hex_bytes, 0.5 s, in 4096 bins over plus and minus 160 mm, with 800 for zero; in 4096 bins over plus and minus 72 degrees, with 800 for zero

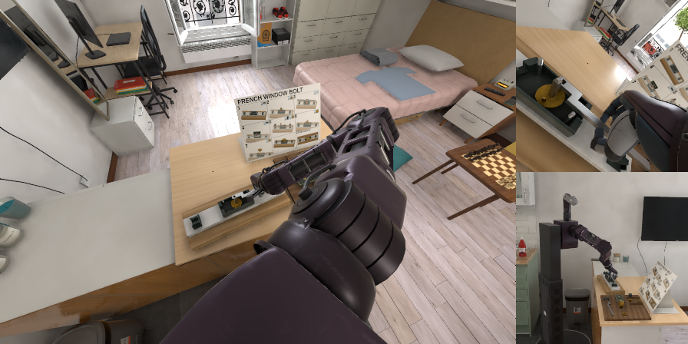R -3 596 325, 2 100 -7, -44 8 89, 3, tips 15 27 90, 15 48 92, 6 38 53, -9 35 47, -18 35 43. Base. Head -48 55. Camera 690, 0 82 57, 100 0 0

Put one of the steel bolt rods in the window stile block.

80982387186B812800FFF800800800800800800800800800800800800800800800800800800800800
